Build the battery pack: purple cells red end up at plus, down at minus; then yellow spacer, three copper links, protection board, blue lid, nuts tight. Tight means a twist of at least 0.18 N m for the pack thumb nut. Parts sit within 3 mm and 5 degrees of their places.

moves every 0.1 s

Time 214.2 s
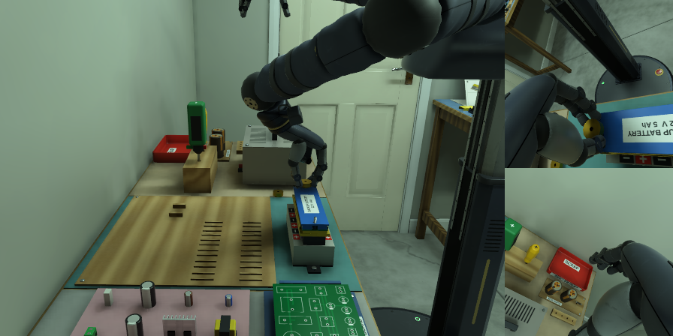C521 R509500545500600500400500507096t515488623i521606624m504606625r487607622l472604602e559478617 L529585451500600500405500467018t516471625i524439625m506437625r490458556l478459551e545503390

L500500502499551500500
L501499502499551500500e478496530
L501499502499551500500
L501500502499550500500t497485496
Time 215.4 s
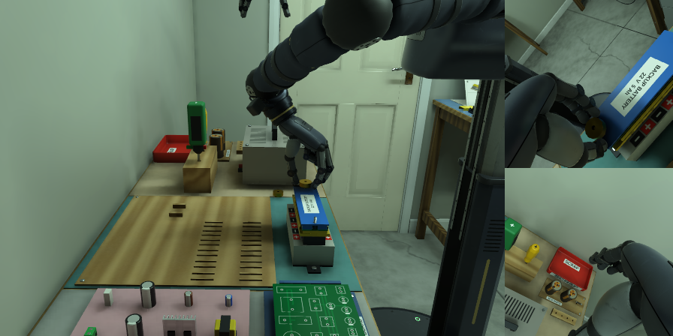C521 R509500546500600500400500507096t515488623i521606624m504606625r487607622l472604602e559478617 L529585452500600500403500524029t516476625i525432626m506431626r490458557l478459552e537502400

L500500499500449500500r500501504l501502506e522501470
L500500499500449500500m500499500r500500503
L500500500500449500500r500500502l501501504
L501500500500449500500r500500502l500500502e532499468
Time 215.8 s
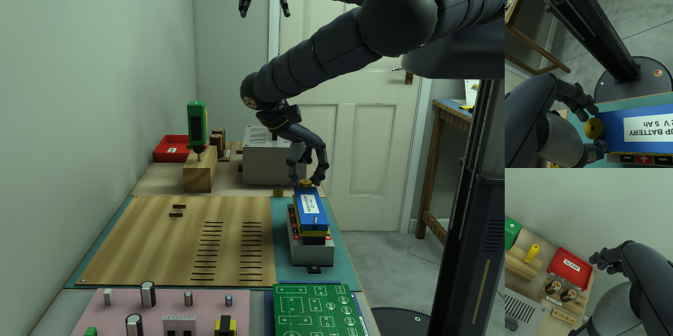C521 R509500546500600500400500507096t515488623i521606624m504606625r487607622l472604602e559478617 L529585452500600499414500450032t515477625i524429626m506430626r490459562l479461558e548503387

L501500499500449501500r500500502l500500502
L501500499500449501500r500500502
L501500500501450501500r500500502e534492475
L501499501501455501500
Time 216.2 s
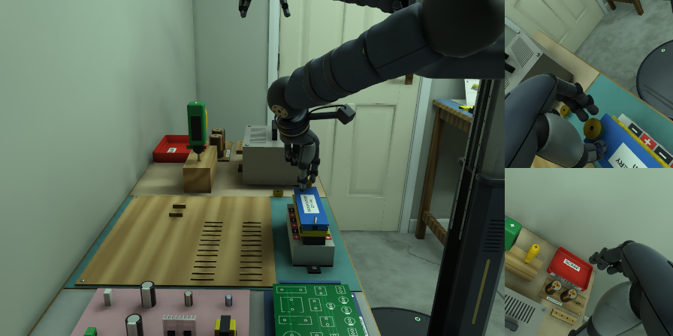C521 R509500545500600500400500506096t515488623i521606624m504606625r487607622l472604602e559477617 L529585451501600499472500404032t515477625i524429626m506430626r490459565l479461560e562501375

L501500500500459500500r500500501
L501500500500463500500t500494500i500506500m500506500
L500500501500467500500
L501500501500470500500t500494500i500507500m500506500e516505493
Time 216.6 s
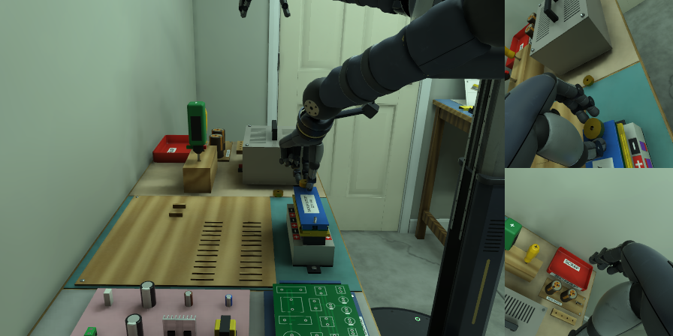C521 R509500546500600500400500507096t515488623i521606624m504606625r487607622l472604602e559477617 L529585451500600499528499404024t515473625i524434626m506434626r490459566l479461560e571498370

L501500501501473500500i500507500m500506500
L500499500501482500500t500499500i500507500m500506500
Lt501495499i500502499m500502499
Lt501489497i499503498m500504497r500500499l500500499
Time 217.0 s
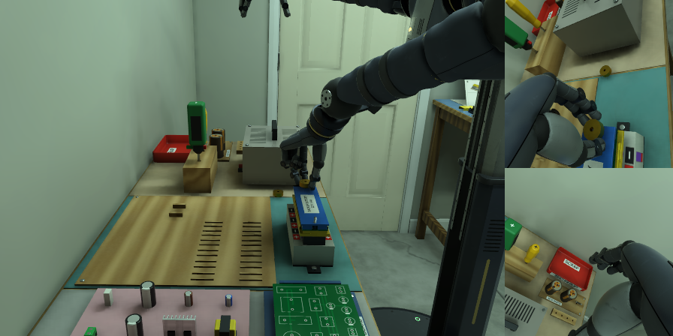C521 R509500546500600500400500507096t515488623i521606624m504606625r487607622l472604602e559478617 L529584452501600501552500415021t514473625i524438626m506437627r490459566l479461560e575501368

Lt502485496i499504498m500505497r500500497l501500497
hold
Li499506499m500506498r500500497
L500500501499506500500t501488497r500500497l501500497
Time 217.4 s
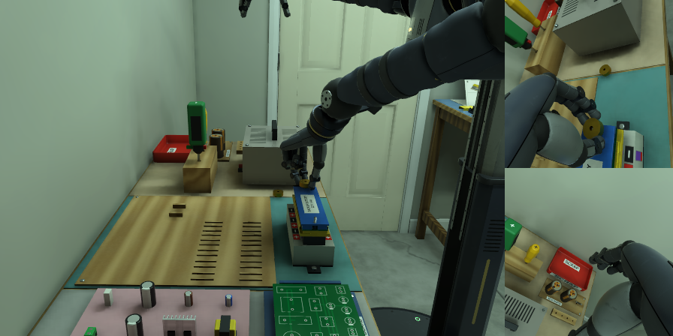C521 R509500545500600500400500507096t515488623i521606624m504606625r487607622l472604602e559478617 L529585452501600501552500414019t515471625i524438626m506436626r490459563l479461557e575501368

L500500500499517500500
L500500500500526500500t500488497r500500497
L500500500500529500500r499500497l500500498
L500500500500533500500t500486496m499507497l500500498
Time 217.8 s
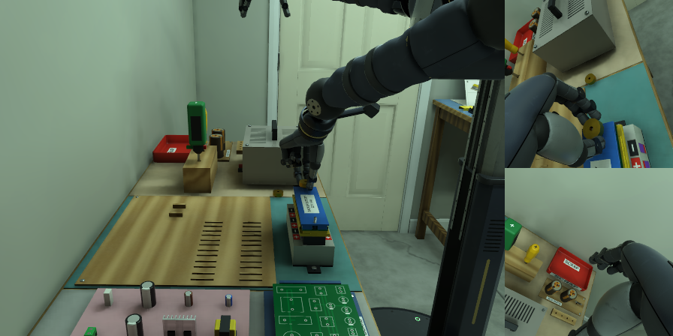C521 R509500546500600500400500507096t515488623i521606624m504606625r487607622l472604602e559478617 L529585452501600500522499402019t515471625i524438626m507437626r490460559l480461554e571499370

L500500500500538500500t500488497i499505498m499506498r500499498
L500500500501542500500t500487497i499506498r500499498l500499499
L499500501501546500500t500486496m500507497l500499499
L500500501500549500500t500484496i498507498r499499499e466505524
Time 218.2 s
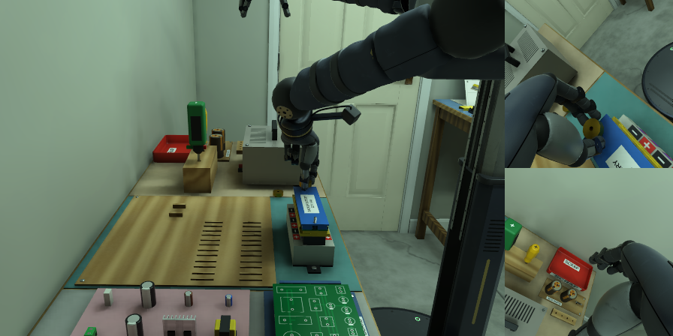C521 R509500545500600500400500507096t515488623i521606624m504606625r487607622l472604602e559478617 L529585451500600500462500408019t515471625i524438626m506437626r490459557l479460552e561503376

L500499501500550500500t500483495m500507497l500499499
L500499501499551500500r500499499
L500499502499551500500r500498499l500499499
L500499502500550500500e470500532
